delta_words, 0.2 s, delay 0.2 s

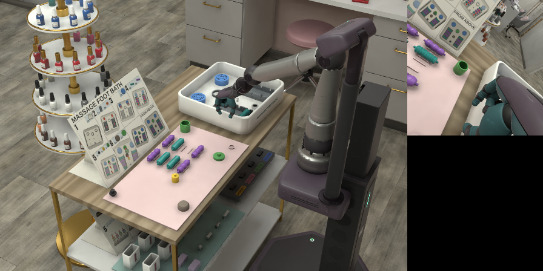R 89 1352 1958, 1 100 0, -84 1 54, 20, tips 15 23 124, 16 71 126, 6 43 73, -10 41 64, -21 39 58. Base. Camera 1474, 0 60 80, 100 0 0

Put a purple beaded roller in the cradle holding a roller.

R left 74 down 10 near 85 ccw 2 open 1t500500500i499500500m500500500r500500501l500500502
